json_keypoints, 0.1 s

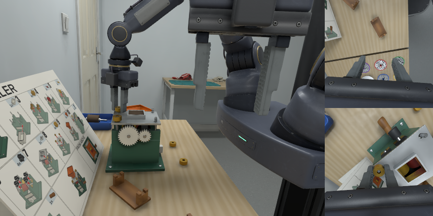R 519 -113 156, 0 0 -100, -80 60 0, 24. L 374 331 292, 0 0 -100, -96 27 0, 60. Base. Camera 490 553 345, -16 -95 -27, -99 15 6
{"right": {"points": [518.2, -113.2, 276.1, 536.5, -126.3, 156.1, 501.1, -100.0, 156.0]}, "left": {"points": [374.2, 331.4, 412.3, 335.5, 342.0, 292.4, 412.1, 320.4, 292.2]}, "base": [0.0, 0.0, 0.000]}

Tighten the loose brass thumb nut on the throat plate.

{"right": {"points": [518.1, -113.2, 276.4, 540.4, -130.8, 156.5, 496.6, -95.7, 156.4]}, "left": {"points": [374.0, 331.4, 412.3, 335.4, 342.1, 292.4, 411.9, 320.5, 292.2]}}
